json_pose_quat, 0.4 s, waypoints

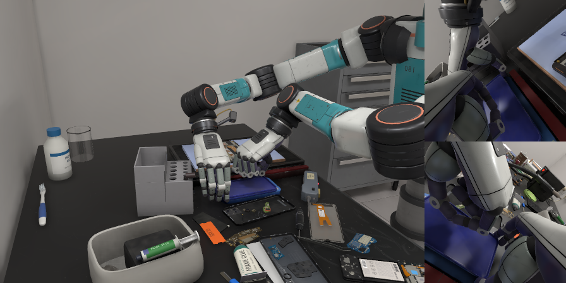R 562 -101 780, 0 -1 -100, 3 100 -1, 68, tips 16 5 123, 21 91 122, 4 85 123, -12 81 120, -28 82 106. L 478 -99 790, 0 0 -100, -100 1 0, 0, tips 18 -41 103, 20 -52 102, 7 -33 72, -8 -29 66, -17 -31 59. Camera 840 645 1198, -31 -88 -35, -94 33 0
{"right": {"position": [0.562, -0.101, 0.780], "rotation": [0.000, -0.017, -1.000, 0.003], "gripper": 0.068, "thumb": [0.016, 0.005, 0.123], "index": [0.021, 0.091, 0.122], "middle": [0.004, 0.085, 0.123], "ring": [-0.012, 0.081, 0.120], "little": [-0.028, 0.082, 0.106]}, "left": {"position": [0.478, -0.099, 0.790], "rotation": [0.001, 0.705, -0.710, -0.001], "gripper": 0.000, "thumb": [0.018, -0.041, 0.103], "index": [0.020, -0.052, 0.102], "middle": [0.007, -0.033, 0.072], "ring": [-0.008, -0.029, 0.066], "little": [-0.017, -0.031, 0.059]}}

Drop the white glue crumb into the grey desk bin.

{"right": {"gripper": 0.053, "thumb": [0.017, 0.017, 0.122], "index": [0.021, 0.076, 0.124], "middle": [0.004, 0.084, 0.123], "little": [-0.028, 0.082, 0.107]}, "left": {"position": [0.476, -0.043, 0.817], "thumb": [0.018, -0.044, 0.102], "index": [0.020, -0.049, 0.100], "middle": [0.007, -0.032, 0.073], "ring": [-0.009, -0.030, 0.065], "little": [-0.016, -0.031, 0.059]}}
